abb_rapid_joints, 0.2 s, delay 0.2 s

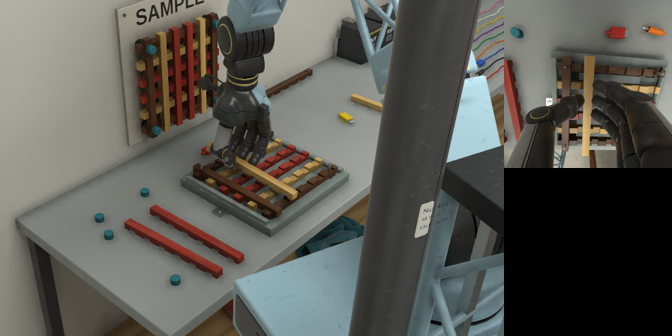R joints 3 35 1 117 -2 21 68, 664 -23 917, 11 0 -99, 38 -93 4, 11, tips 0 -18 176, 30 16 178, 0 16 178, -30 17 178. Torso joints 558. Camera -377 513 1676, 73 -40 -56, -47 -88 2
MoveAbsJ [3.4,35.3,1.5,117.2,-2.3,21.4,67.7], vmax, fine, tool0;
g_MoveTo 11.4;
Set_thumb [0.0,-18.4,175.6];
Set_index [30.3,16.1,177.9];
Set_middle [0.0,16.3,178.2];
Set_ring [-30.3,16.8,177.6];
Set_torso [558.3];

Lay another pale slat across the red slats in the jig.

MoveAbsJ [2.0,35.2,0.5,117.8,-2.0,21.1,69.4], vmax, fine, tool0;
g_MoveTo 0.0;
Set_thumb [0.0,-8.8,172.1];
Set_index [30.3,10.8,176.1];
Set_middle [0.0,10.5,176.3];
Set_ring [-30.3,12.0,175.9];
